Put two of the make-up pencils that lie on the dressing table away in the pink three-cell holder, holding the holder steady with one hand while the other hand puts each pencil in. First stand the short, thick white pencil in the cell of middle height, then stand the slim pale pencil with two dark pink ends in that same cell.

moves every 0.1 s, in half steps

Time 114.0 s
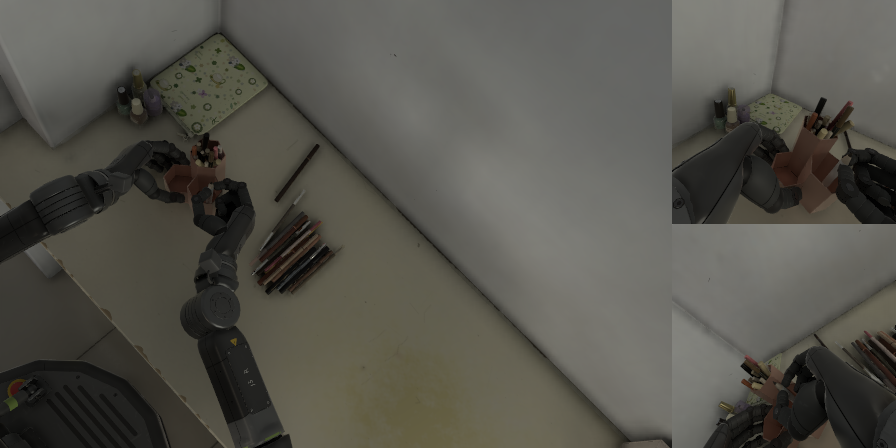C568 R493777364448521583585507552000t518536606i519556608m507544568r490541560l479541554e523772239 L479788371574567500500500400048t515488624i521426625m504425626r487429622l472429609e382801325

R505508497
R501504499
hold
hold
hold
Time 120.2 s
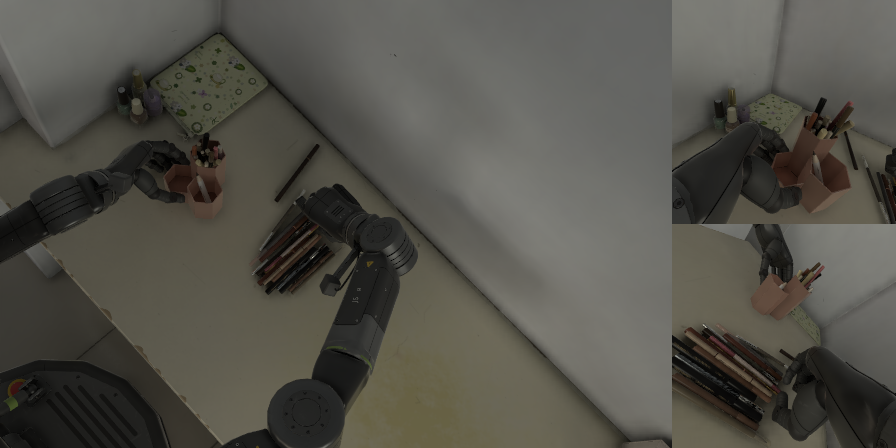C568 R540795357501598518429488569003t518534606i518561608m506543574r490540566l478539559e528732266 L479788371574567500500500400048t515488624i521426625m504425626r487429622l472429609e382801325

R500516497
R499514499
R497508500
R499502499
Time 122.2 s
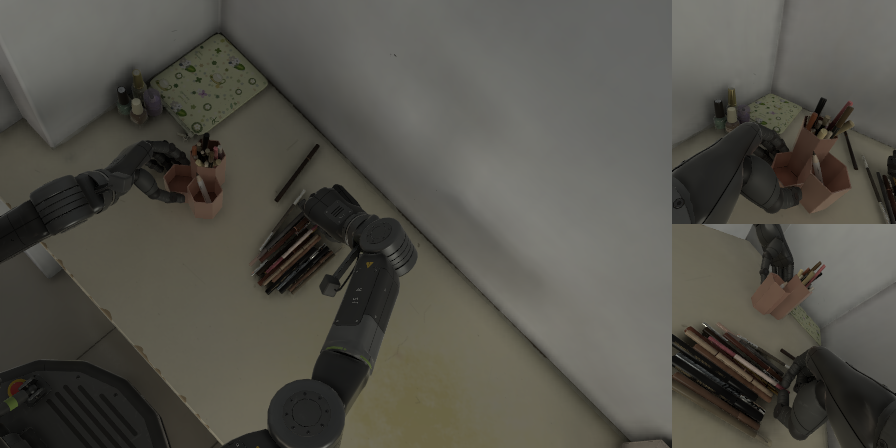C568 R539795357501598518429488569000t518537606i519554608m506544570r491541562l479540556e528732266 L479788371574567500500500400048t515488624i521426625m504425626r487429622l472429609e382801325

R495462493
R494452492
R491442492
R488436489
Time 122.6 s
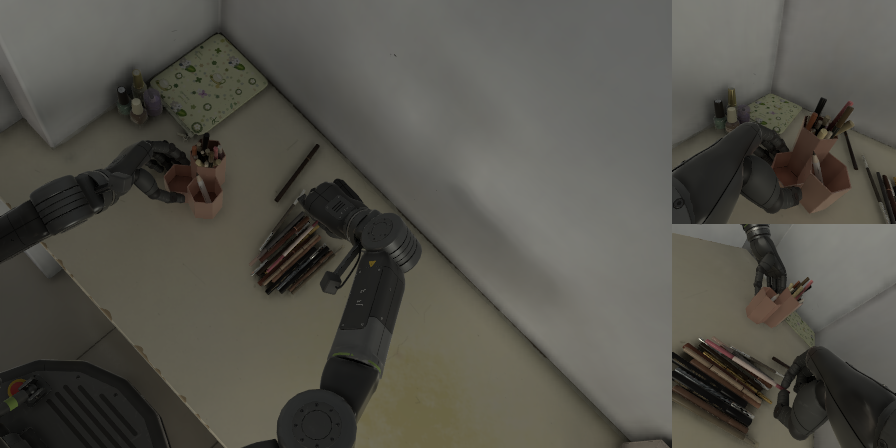C568 R538785356501598519429488569000t517537606i519554608m506544570r490541562l479540556e530726262 L479788371574567500500500400048t515488624i521426625m504425626r487429622l472429609e382801325

R487444488
R491466489
hold
R499496499
hold
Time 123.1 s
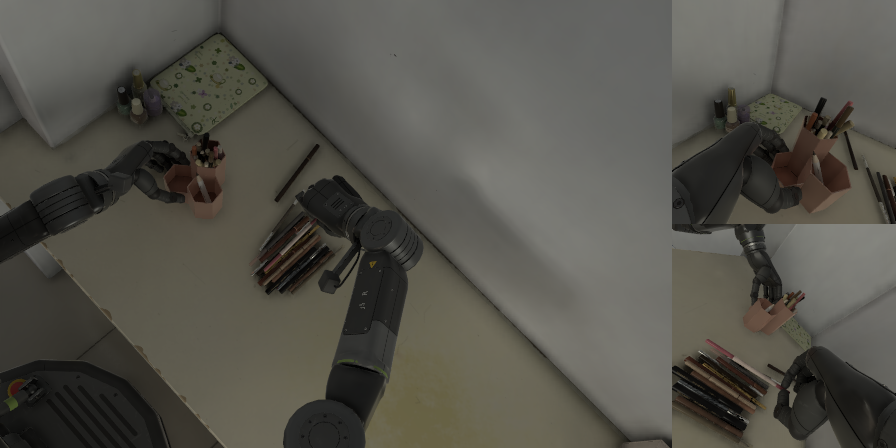C568 R537780354501598518429488569000t517537606i519554608m506544570r490541562l479540556e532721259 L479788371574567500500500400048t515488624i521426625m504425626r487429622l472429609e382801325

hold
hold
R494494497504498498500
R487488499510494495500
R477480498519490493500
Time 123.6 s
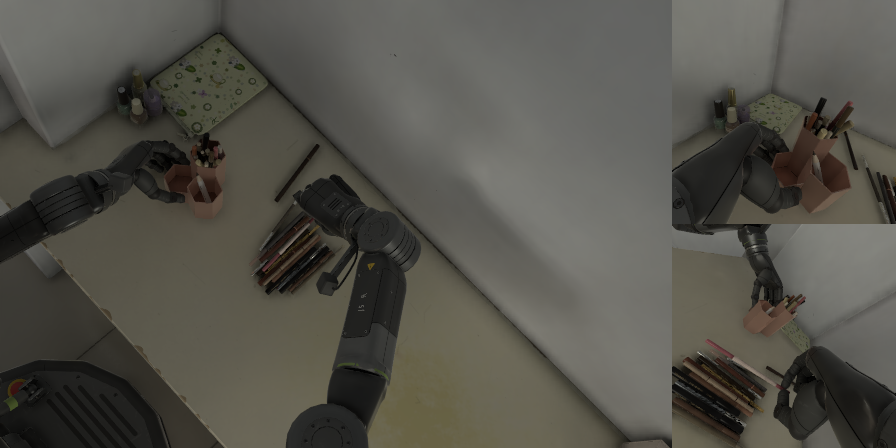C568 R536778355502597523427486567000t517537606i519554608m506544570r490541562l479540556e533721258 L479788371574567500500500400048t515488624i521426625m504425626r487429622l472429609e382801325

R467472498526486491500
R460466497531484490500
R457462500535484488500 Lt501491500i499504500m500504499r501501500
R456464498535482488500
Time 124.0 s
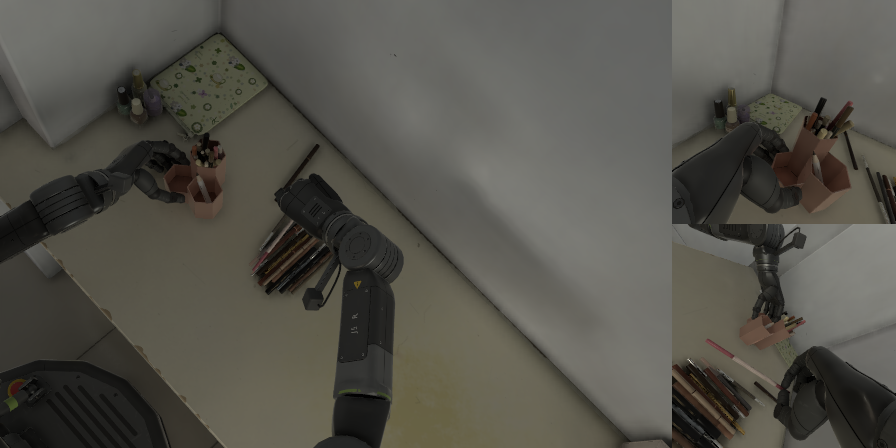C568 R528772355505590543419479555000t517537606i519554608m506544570r490541562l479540556e537720249 L479788371574567500500500400048t515488625i521426625m504425626r487429622l472429609e382801325

R457466497535482488500
R459466498535482488500
R459466498535482488500
R457468500535482488500
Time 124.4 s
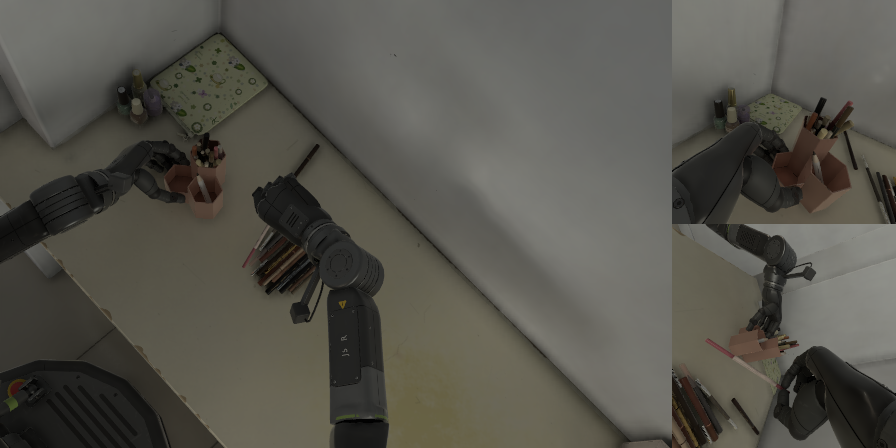C568 R520765356506577564411475538000t517537606i519554608m506544570r490541562l479540556e539724242 L479788371574567500500500400048t516488625i520426626m504425626r488429622l472429609e382801325

R457468500535482488500
R459468501535482488500
R459466501535482488500
R459466501535482488500
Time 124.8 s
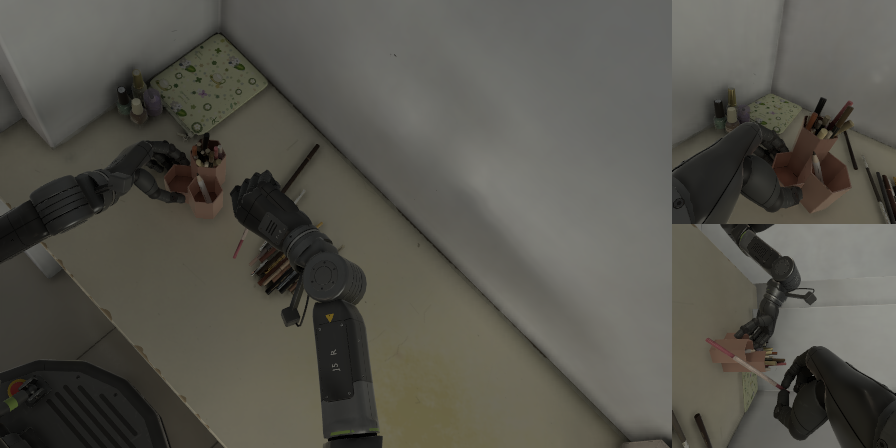C568 R512758357502559581405475521000t517537606i519554608m506544570r490541562l479540556e540730238 L479788371574567500500500400048t516488625i520426626m504425626r488429622l472429609e382801325

R459468501536482487500
R459468501536482487500
R459468501535482488500
R459468504535480488500
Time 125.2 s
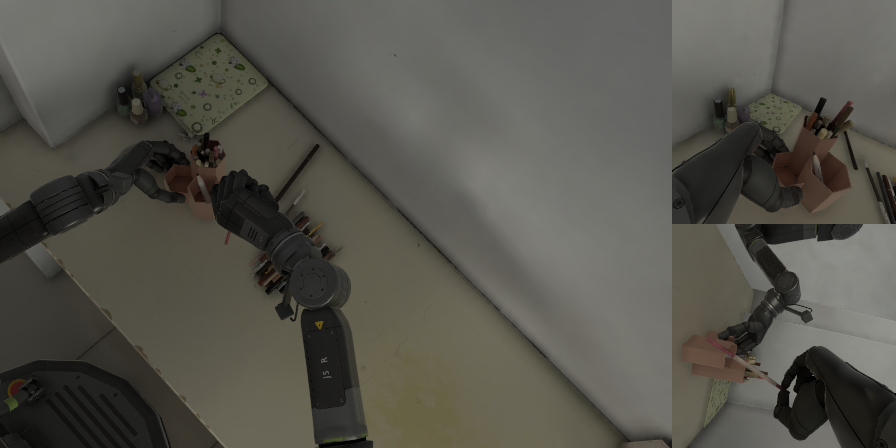C568 R504751357496538593402480503000t517537606i519554608m506544570r490541562l479540556e539738237 L479788371574567500500500400048t516488625i520426626m504425626r488429622l472429609e382801325

R459468504535480488500
R459468504536482489500
R459468504535482488500
R461470505535484488500
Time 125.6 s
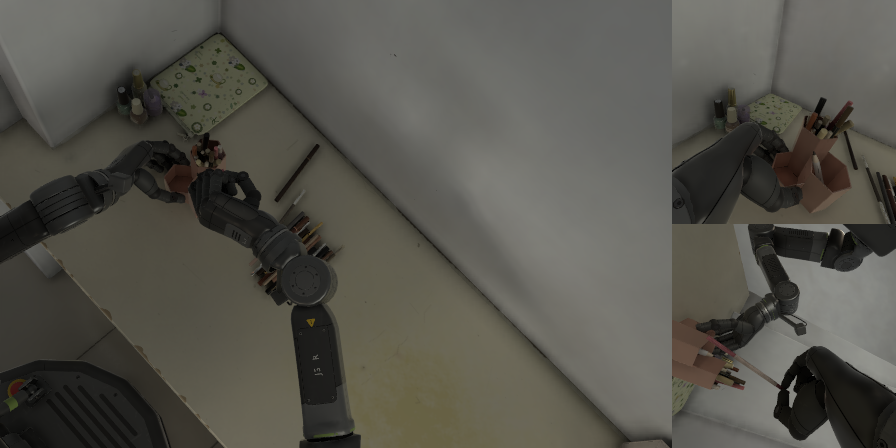C568 R496744358486515598401490487000t517537606i519554608m506544570r490541562l479540556e536747240 L479788371574567500500500400048t516488625i520426626m504425626r488429622l472429609e382801325

R462472506532484488500
R467482510524488492500
R470490516517490493500
R476500518510494498500
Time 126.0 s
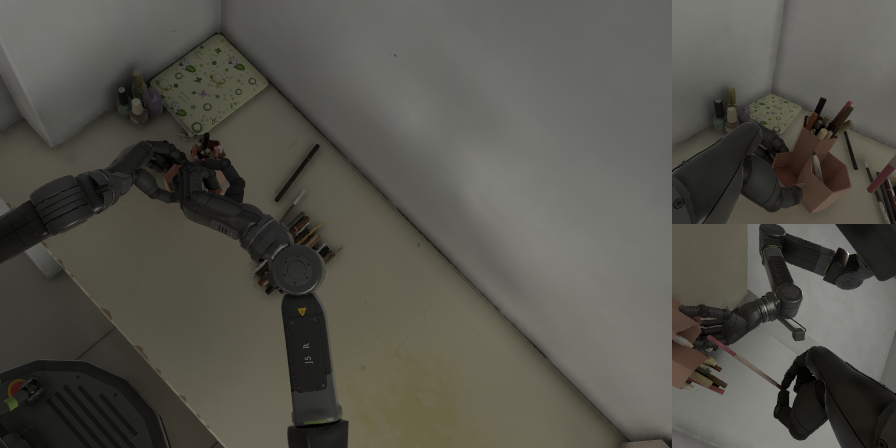C568 R489741361478501598402498478000t517537606i519554608m506544570r490541562l479540556e533752244 L479788371574567500500500400048t516488625i520426626m504425626r488429622l472429609e382801325

R483502519
R489502512
hold
hold
hold
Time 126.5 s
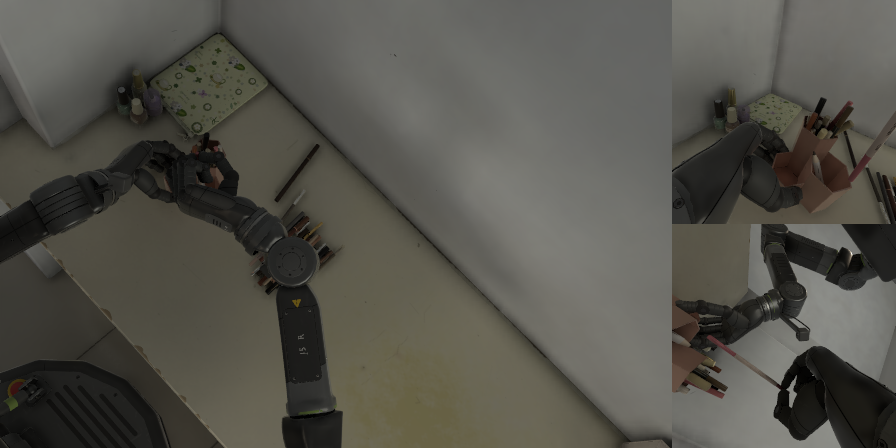C568 R487742363478500597403497478000t517537606i519554608m506544570r490541562l479540556e532753247 L479788371574567500500500400048t516488625i520426626m504425626r488429622l472429609e382801325

R496502502503500497500
R492506506505500497500
R486514509507500498500
R485522511507500498500
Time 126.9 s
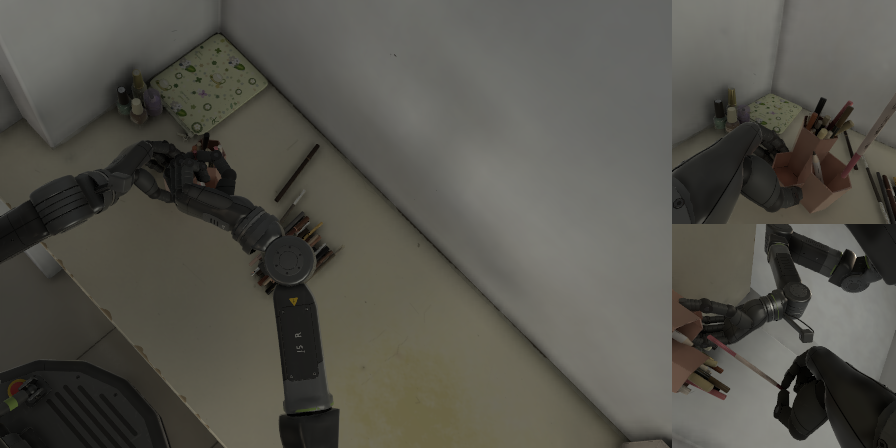C568 R486743364478498597403499478000t517537606i519554608m506544570r490541562l479540556e530755248 L479788371574567500500500400048t516488625i520426626m504425626r488429622l472429609e382801325

R486534506 Lt499491499i500504499
R492542503
R499550499501500499500
R500554497
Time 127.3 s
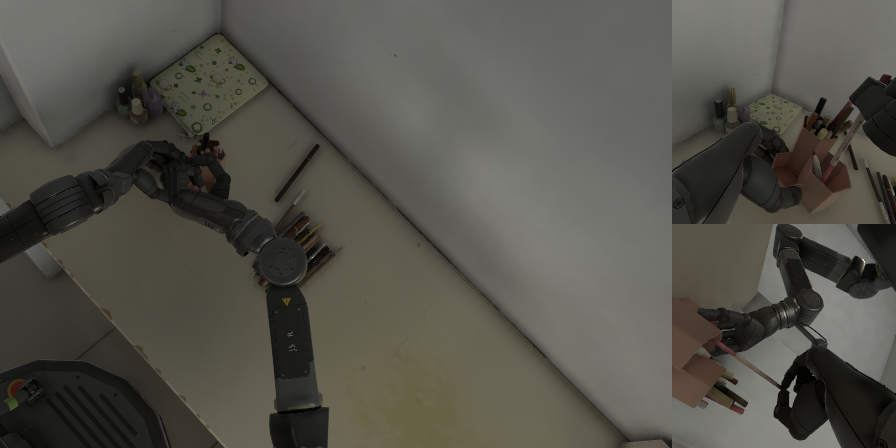C568 R484750366477496597403500477000t517537606i519554608m506544570r490541562l479540556e528760249 L479788371574567500500500400048t515488625i521426625m504425626r488429622l472429609e382801325

R500556497
R500554497
R500544497
R500530497
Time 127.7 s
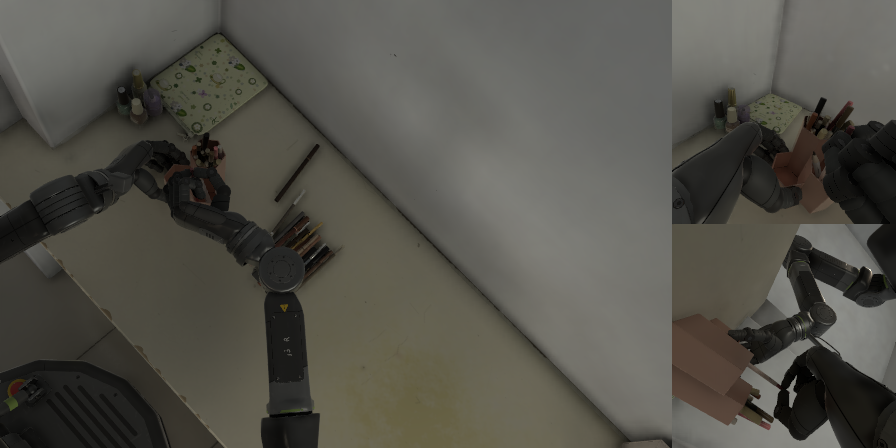C568 R485762365477495597403501477000t517537606i519554608m506544570r490541562l479540556e524766248 L479788371574567500500500400048t515488625i521426625m504425626r488429622l472429609e382801325

R500520497
R500512497
R499506499
hold
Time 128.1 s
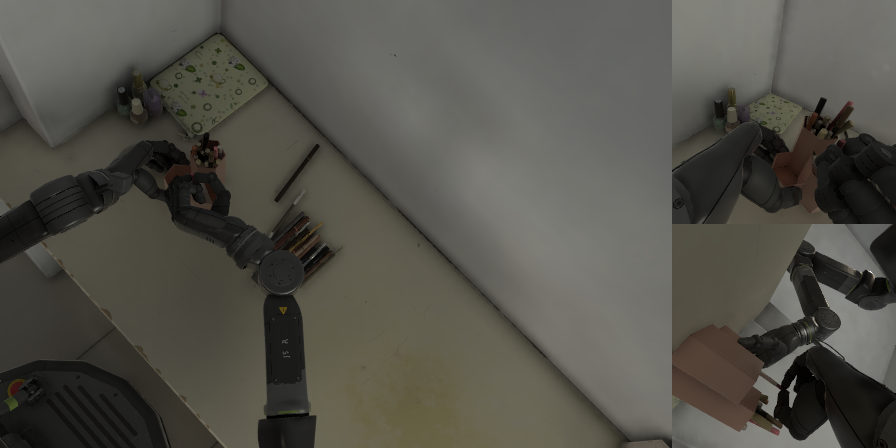C568 R485765365477495597403501477000t517537606i519554608m506544570r490541562l479540556e523768248 L479788371574567500500500400048t515488625i521426625m504425626r488429622l472429609e382801325

hold
hold
Rt500501500i500499500
Rt500501500i500499500
Rt500499500i500501500
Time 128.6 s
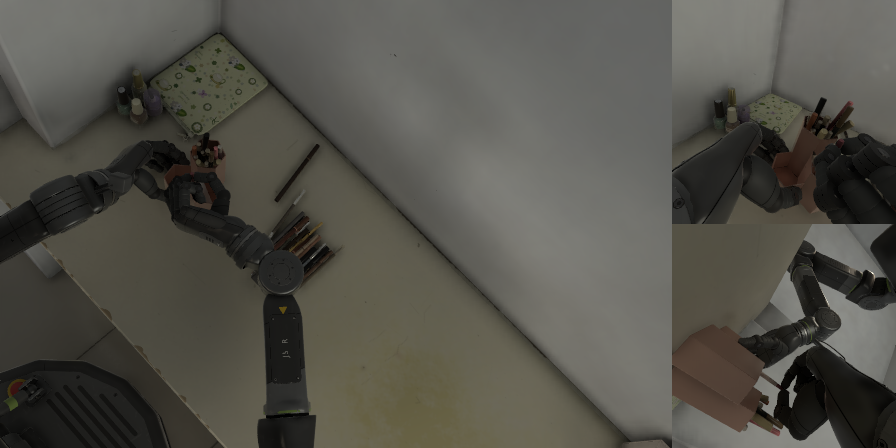C568 R485765365477496597403501477000t517536607i519554608m506544570r490541562l479540556e523768248 L479788371574567500500500400048t515488625i521426625m504425626r488429622l472429609e382801325

Rt500498500i500502500
Rt500497500i500503499
Rt500497500i499503500
Rt500497500i499506500m500500502r500500501l500500501
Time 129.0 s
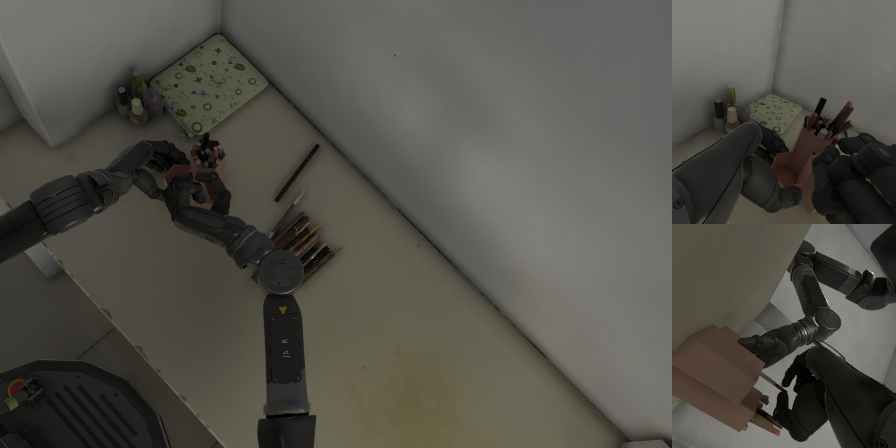C568 R485765365477496597403501477001t517534606i519557608m506544570r490541562l479540556e523768248 L479788371574567500500500400048t515488625i521426625m504425626r488429622l472429609e382801325

Rt500499500r500500502l500500502
Rm500500502
Rm500500502r500500502
R500498494m500500502l500499501
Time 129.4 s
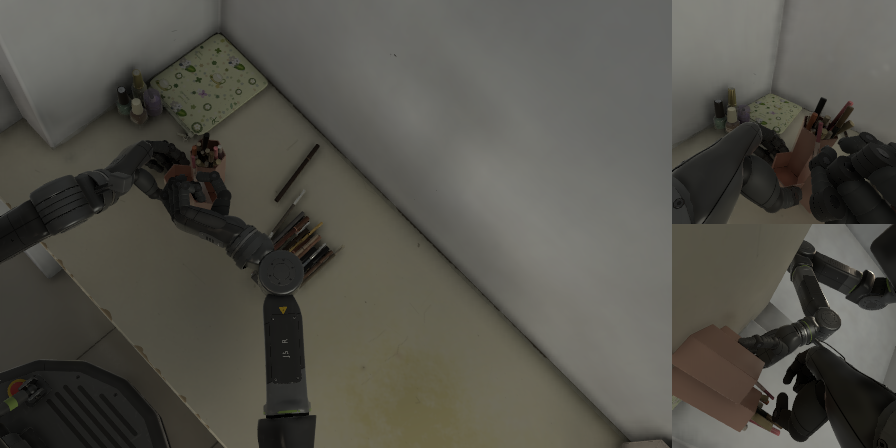C568 R485765365477496597403501477005t517533606i518562608m506543572r490541564l479540558e523768248 L479788371574567500500500400048t515488625i521426625m504425626r488429622l472429609e382801325

R502496489m500500502
R505494480r500499501
R507490471l501500501
R511486461r500500501
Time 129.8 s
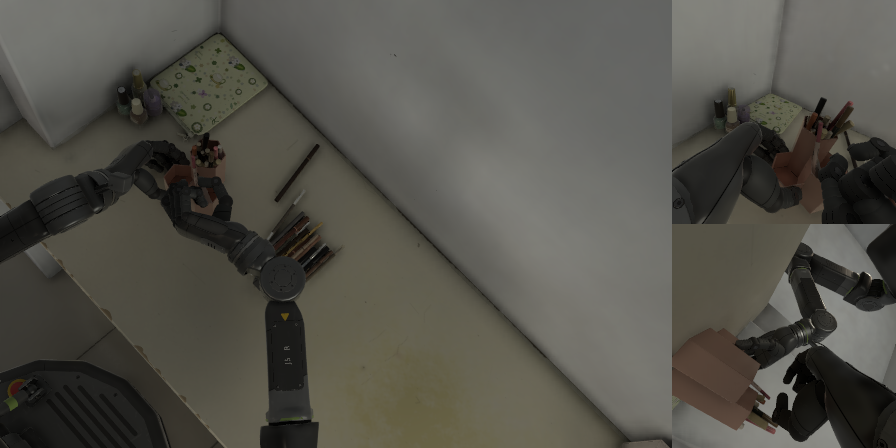C568 R486765362478496597403501478005t517533606i518562608m506543574r490540566l478539559e525768244 L479788371574567500500500400048t515488625i521426625m504425626r488429622l472429609e382801325

R517478454
R520476451e523484456
R519476455
R512482468
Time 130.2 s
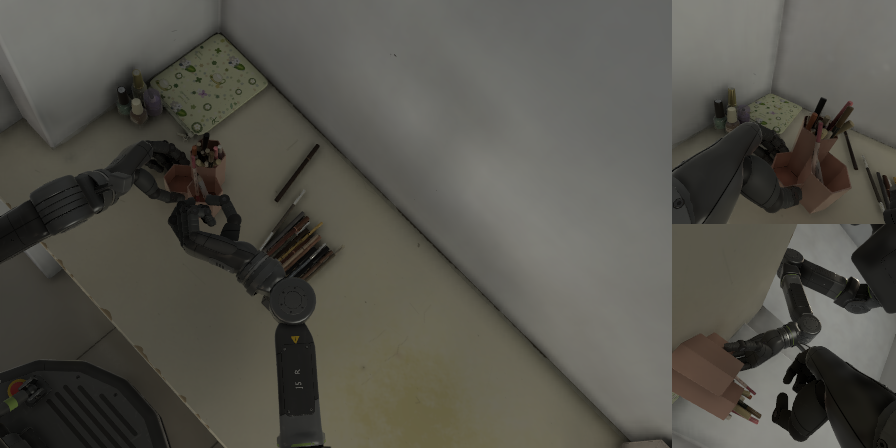C568 R490761353478496597403501478005t517533606i518562608m506543574r490540566l479539559e529765236 L479788371574567500500500400048t515488625i521426625m504425626r488429622l472429609e382801325

R506490484
R501496496 Lt501491500r500501500
hold
hold
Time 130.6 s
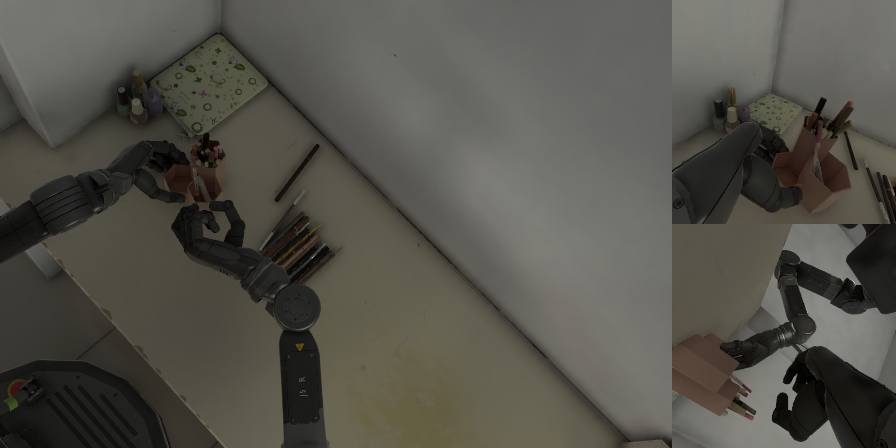C568 R491760351478496597403501478005t517533606i518562608m506543574r490540566l479539559e530765234 L479788371574567500500500400048t516488625i521426625m504425626r488429622l472429609e382801325

Lt500493499i500503500m500503499
Lt500498500i500501500m500501500r500501500
Lt500501500i500499500m500499500r500499500l500499500
Lt500501500i500499500m500498500r500498500l500498500
Lt500502500i500498500m500498500r500497500l500497500
Lt500502500i500497500m500497500r500497500l500497500
Lt500505500i500493500m500493500r500493500l500493500
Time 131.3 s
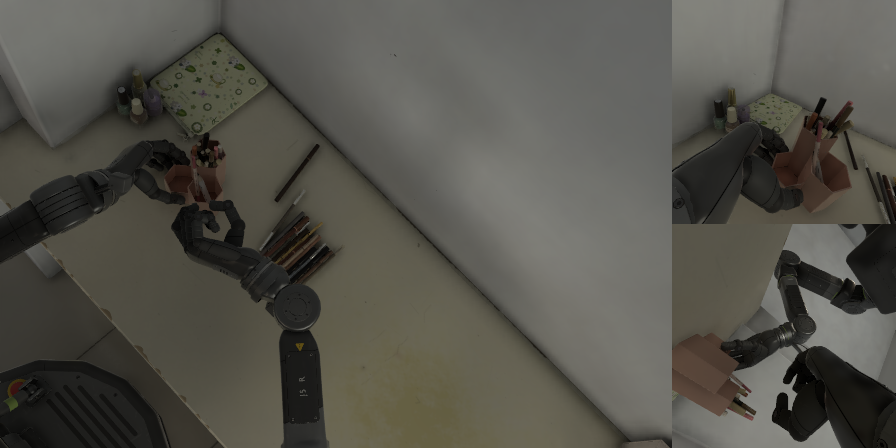C568 R491760351477496597403501477005t517533606i518562608m506543574r490540566l479539559e530765234 L479788371574567500500500400053t516491625i521423626m504423626r487426622l472426609e382801325

Li500491500m500491500r500487500l500486500
Lt499501500l501490500
hold
R500498497 Ll500498500
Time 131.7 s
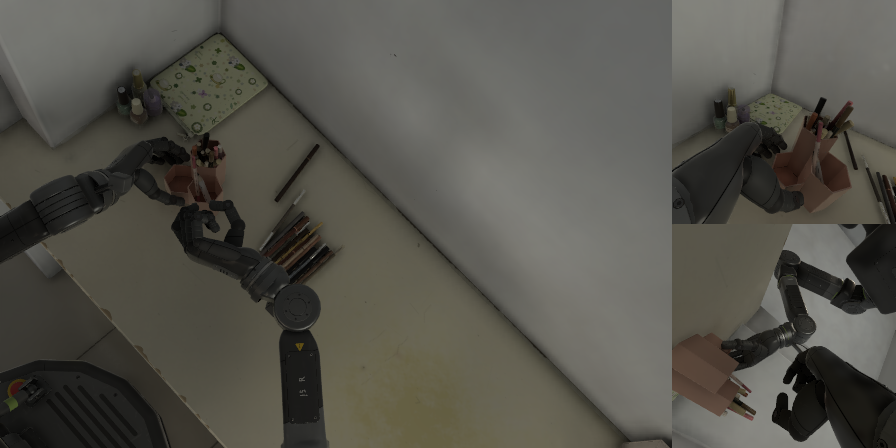C568 R491760351477496597403501477005t517533606i518562608m506543574r490540566l479539559e530765234 L479788371574567500500500400064t515493625i521414626m504414626r487414622l473414609e382801325

R502492489 L491496498500498500500t500499500
R506482478 L483492495
R511470464 L471488493500496500500
R514462454 L460486491500494500500
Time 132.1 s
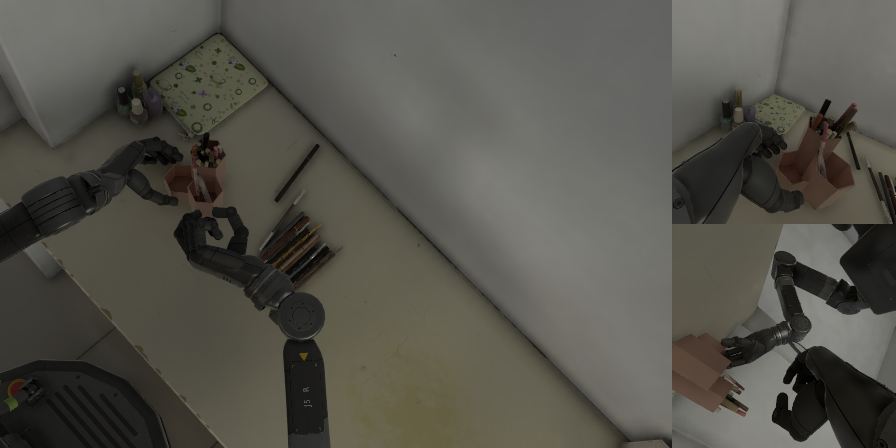C568 R492756347478496597403501478005t517533606i518562608m506543574r490540566l479539559e531763230 L475786370574567501502500400064t515493625i521414626m504414626r487414622l472412609e380802324

R516462452 L451486491500492500500
R513468458 L444490493
R509480475 L445494496
L449496497
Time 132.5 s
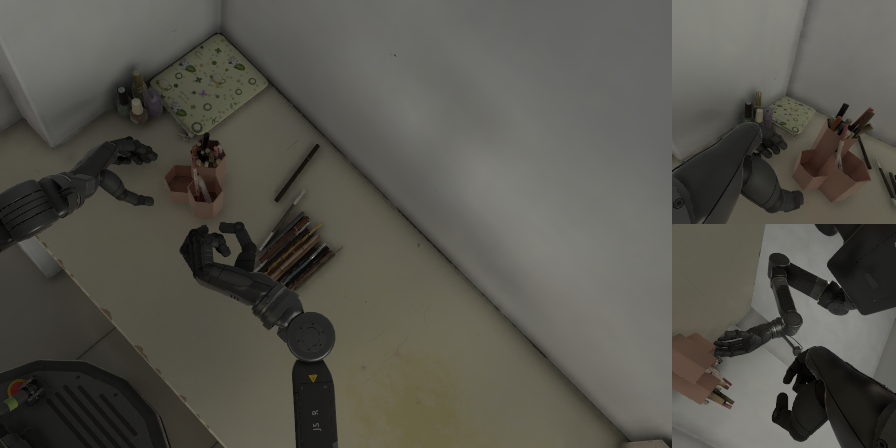C568 R495751340478496597403501478005t517533606i518562608m506543574r490540566l479539559e534760223 L466785369574567503505500400064t515493625i521414626m504414626r487414622l472412609e373802321

L467498498
L486498498
R499498499
hold
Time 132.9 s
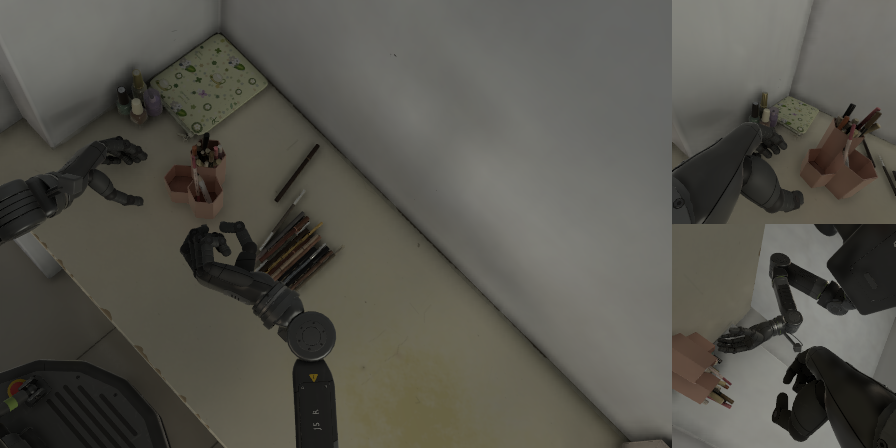C568 R495751340477495597403501477005t517533606i518562608m506543574r490540566l479539559e534760223 L462785369574567503505500400064t515493625i521414626m504414626r487414622l472412609e369802320

hold
hold
hold
hold
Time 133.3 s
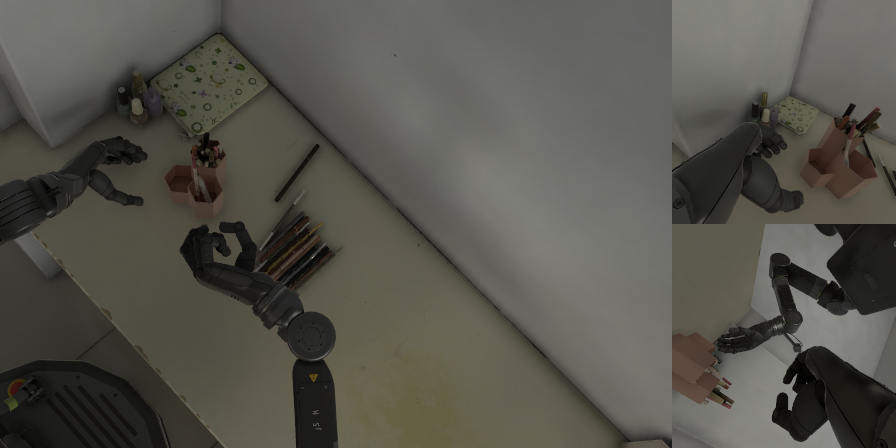C568 R495751340477496597403501477005t517533606i518562608m506543574r490540566l479539559e534760223 L462785369574567503505500400064t515493625i521414626m504414626r487414622l472412609e369802320

hold
hold
hold
hold
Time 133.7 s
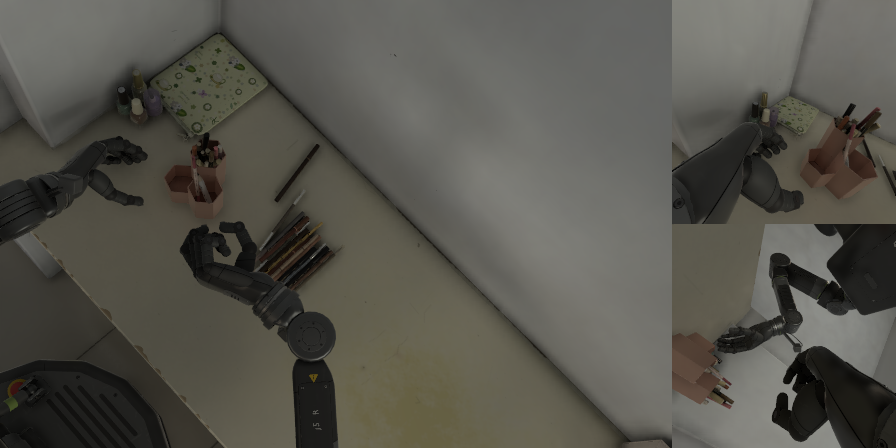C568 R495751340477496597403501477005t517533606i518562608m506543574r490540566l479539559e534760223 L462785369574567503505500400064t515493625i521414626m504414626r487414622l472412609e369802320

done
